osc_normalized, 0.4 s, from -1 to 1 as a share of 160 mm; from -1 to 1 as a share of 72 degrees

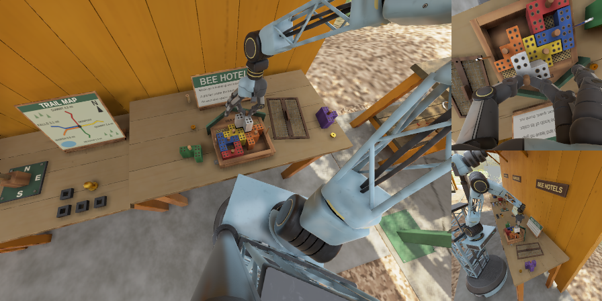R 470 288 188, -14 -1 -99, -23 97 2, 9, tips 0 -18 175, 30 95 176, 0 15 177, -30 98 175. Base. Camera -4 224 760, 39 14 -91, 34 -94 0

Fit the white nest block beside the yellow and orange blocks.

[-0.005, -0.007, -0.048, 0.013, 0.004, 0.000, 1.00, 0.000, 0.000, 0.000, 0.000, 0.000, 0.000, 0.000, 0.000, 0.000, 0.000, 0.000, 0.000, 0.000, 0.000, 0.000]
